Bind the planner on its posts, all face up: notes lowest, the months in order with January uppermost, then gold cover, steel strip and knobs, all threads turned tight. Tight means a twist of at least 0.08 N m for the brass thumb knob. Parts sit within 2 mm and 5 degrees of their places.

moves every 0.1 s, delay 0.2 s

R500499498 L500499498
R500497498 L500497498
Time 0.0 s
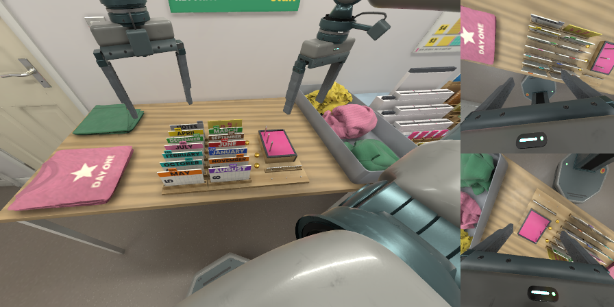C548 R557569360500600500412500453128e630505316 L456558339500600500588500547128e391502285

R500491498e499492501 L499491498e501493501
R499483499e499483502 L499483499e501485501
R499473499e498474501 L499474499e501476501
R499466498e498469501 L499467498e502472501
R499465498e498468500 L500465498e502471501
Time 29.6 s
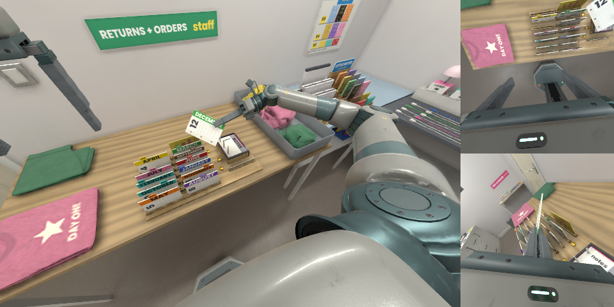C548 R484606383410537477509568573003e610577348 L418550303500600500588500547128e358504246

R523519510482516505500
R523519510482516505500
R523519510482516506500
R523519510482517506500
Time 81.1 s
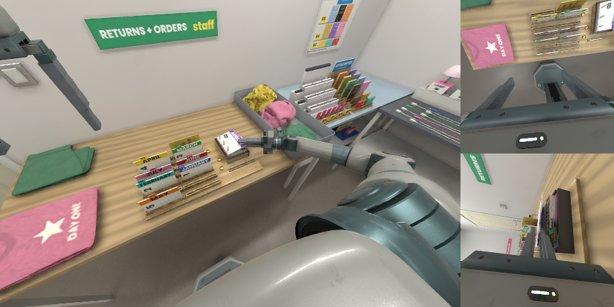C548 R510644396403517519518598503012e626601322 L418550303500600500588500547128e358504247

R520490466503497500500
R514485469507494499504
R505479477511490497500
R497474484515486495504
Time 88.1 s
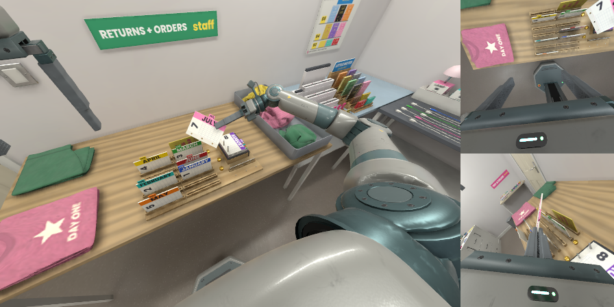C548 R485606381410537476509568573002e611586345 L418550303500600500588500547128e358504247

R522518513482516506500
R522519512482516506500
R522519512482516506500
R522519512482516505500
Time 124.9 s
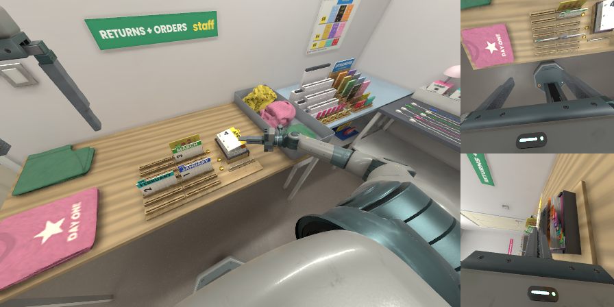C548 R510640397403516519516599502011e625605319 L418550303500600500588500547128e358504247

R500499498
R504497493
R509496486
R516495475
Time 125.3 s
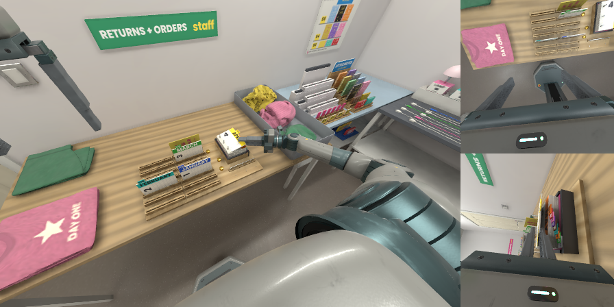C548 R510641396403516519516599502012e625606319 L418550303500600500588500547128e358504247

R521495467501499500503
R520491465503497499500
R514488469507494498503
R505482477511490497500
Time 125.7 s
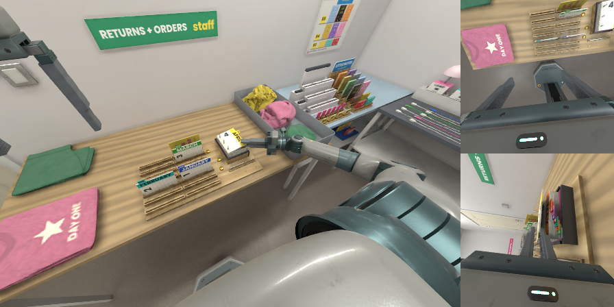C548 R514640391403516519517599502015e630603314 L418550303500600500588500547128e358504247

R497479484515486496505
R493477489518484495500
R490477490519483495500
R485479492519483494500
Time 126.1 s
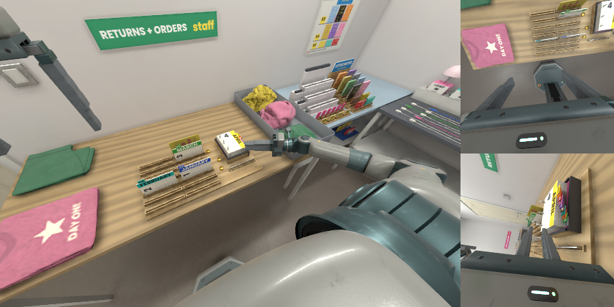C548 R517636383402517512519597514023e635598312 L418550303500600500588500547128e358504247

R478481494519482494500
R467484499519482494500
R459488502519483494503
R452491505519483495500
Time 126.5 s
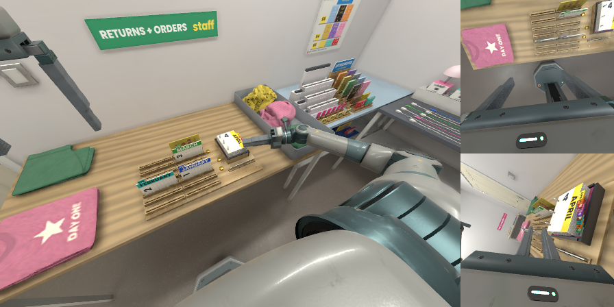C548 R513629380403522498520591537023e632595318 L418550303500600500588500547128e358504247

R450492505519483495500
R450492506520483494500
R450492506520483494500
R450492506520484494500
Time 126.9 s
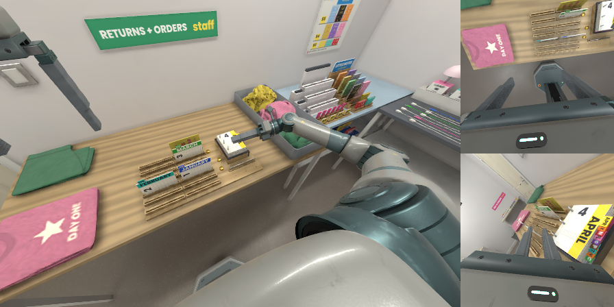C548 R499626382406529484515579559026e620600330 L418550303500600500588500547128e358504247

R450493506519484494500
R452493506519484494500
R456495506519483494500
R464498505520483494500
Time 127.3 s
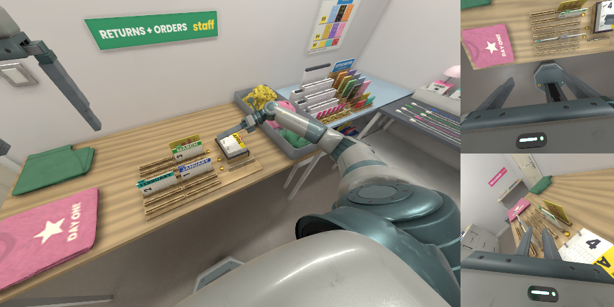C548 R483624384412540474506564577026e604602342 L418550303500600500588500547128e358504247

R471501503520483494500
R478503502520484494500
R481505502519484495500
R482506502519484495500
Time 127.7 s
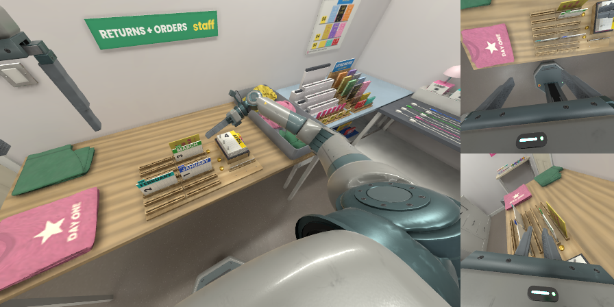C548 R471624386420551468494546589026e588600351 L418550303500600500588500547128e358504246

R481506503519483494500
R481505503520483494500
R482505504520483494500
R482505503519484494500
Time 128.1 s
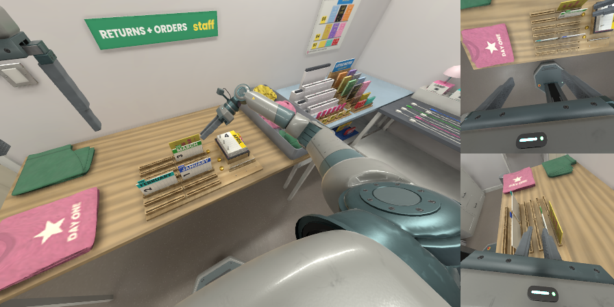C548 R465626387430563466479527594026e577597356 L418550303500600500588500547128e358504246

R482507503519484494500
R482515501516487495500
R482524499512490497500
R486535497507494498500
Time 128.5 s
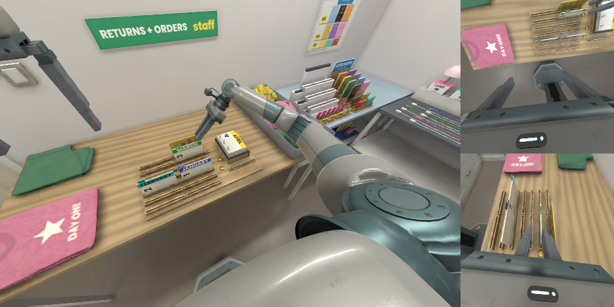C548 R459628388440574469463509592026e567593360 L418550303500600500588500547128e359504246

R490539496
R496534497
R499523498
R500512499
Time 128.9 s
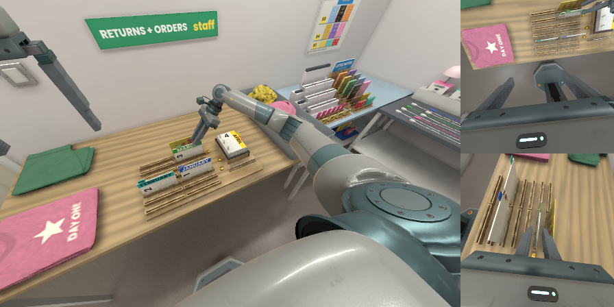C548 R454639388446579472454501589026e560596360 L418550303500600500588500547128e359504246

hold
hold
R500499499500500500474
hold
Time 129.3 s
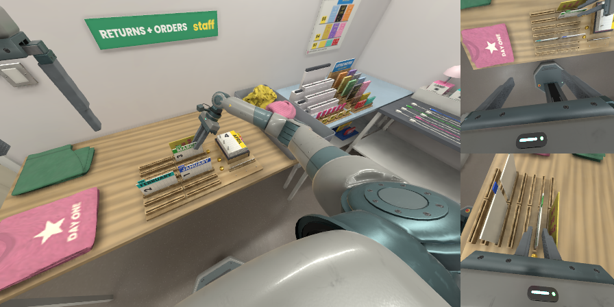C548 R453644388446579472454500589026e560598359 L418550303500600500588500547128e358504246

hold
hold
hold
hold
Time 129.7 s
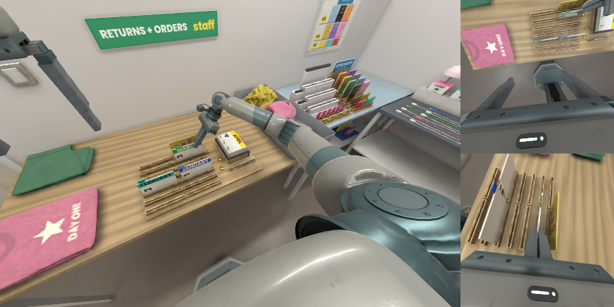C548 R453644388445579472454500589003e560598359 L418550303500600500588500547128e359504246

R501492498
R501482498
R501464498
R501447498499500500500
